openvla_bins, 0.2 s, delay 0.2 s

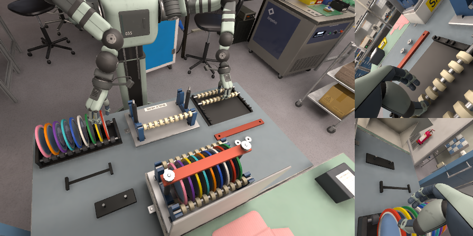R -276 -4 691, -8 62 78, -43 68 -59, 32, tips 13 16 105, 20 61 105, 6 62 106, -8 34 55. L 238 -127 1009, -8 63 78, -41 -73 55, 31, tips 13 -17 104, 20 -61 105, 5 -61 105, -8 -34 55. Base. Camera 734, 9 -63 -77

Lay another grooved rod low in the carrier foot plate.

128 128 128 128 128 128 103 128 128 128 128 128 128 128 128 128 128 128 128 128 129 129 128 128 128 99 128 128 128 128 128 128 128 128 128 128 128 128 128 128 128
